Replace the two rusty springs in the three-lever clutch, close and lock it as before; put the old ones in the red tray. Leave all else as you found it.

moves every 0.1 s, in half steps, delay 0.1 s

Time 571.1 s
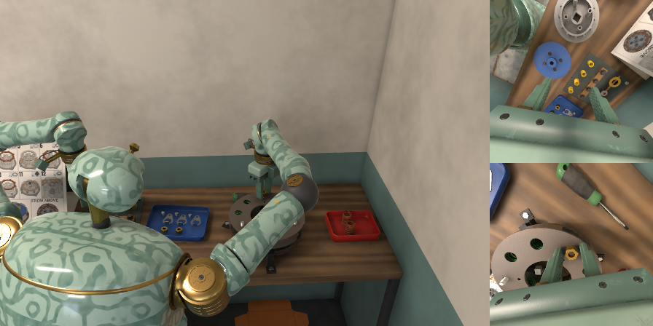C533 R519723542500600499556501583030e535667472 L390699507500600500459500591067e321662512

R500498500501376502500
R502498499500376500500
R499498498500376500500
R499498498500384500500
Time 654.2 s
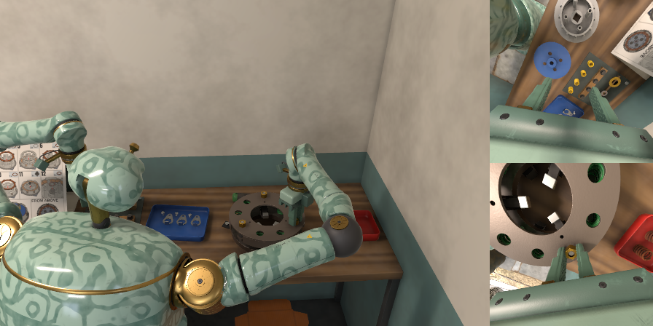C533 R540723510499600499578501562018e554671439 L390699507500600500459500591067e321662512

R497500499500618500500
R497500499498618501500
R497500499498618501500
R497500499498618501500
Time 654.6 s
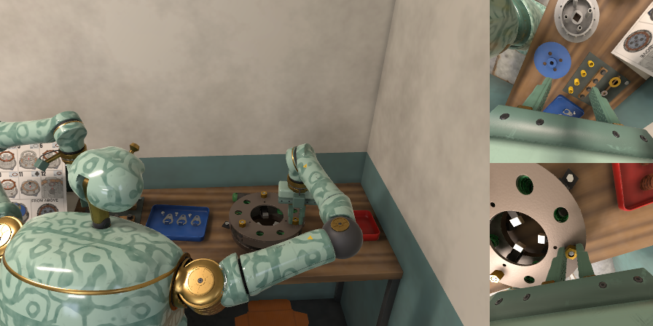C533 R540723510499600499596500473018e555673439 L391699507500600500459500591067e321662512

R497500499498616501500
R497500499500616500500
R497500499500618500500
R497500499501618502500
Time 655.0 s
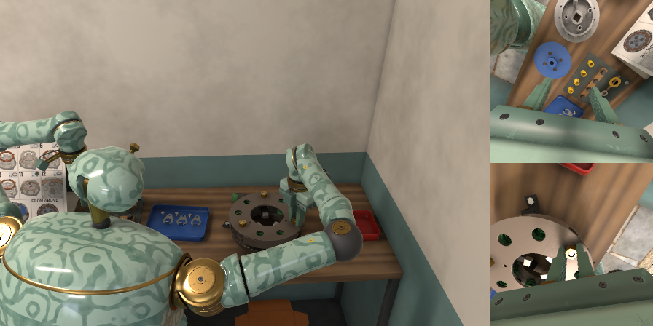C533 R540723510500600499552499415018e555675440 L391699507500600500459500591067e321662512

R496500499501616502500e501502502
R496500499501616502500
R496500499501618502500
R496500499501618502500
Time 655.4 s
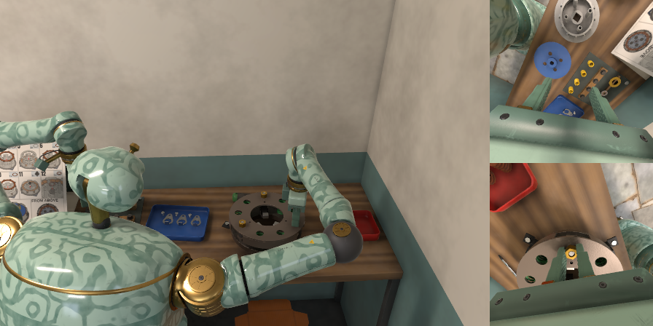C533 R540723509500600499471499404018e555676440 L391699507500600500459500591067e321662512

R496500499501616502500
R496500501501614502500
R496500501501602502500
R496500501501582502512
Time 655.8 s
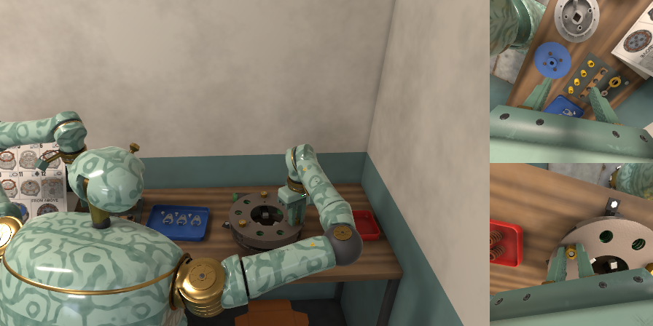C533 R540723509500600499409499458018e556679440 L391699507500600500459500591067e321662512

R496500501501548502500
R498500501501510502500
R499498498500454500500
R499498498500406500500
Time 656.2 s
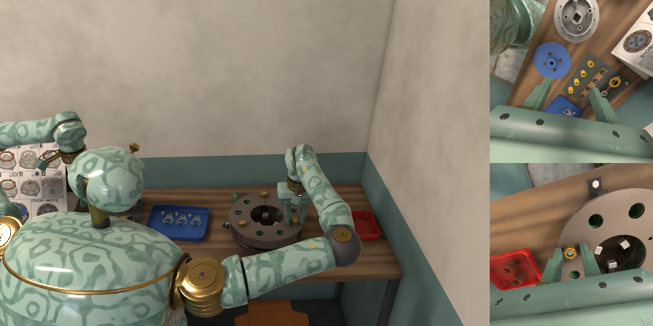C533 R540724510499600499400499494030e556680441 L390699507500600500459500591067e321662512

R500498500500382500500
R500498500502376499500
R499498498500376500500e499484496
R499498498500376500500
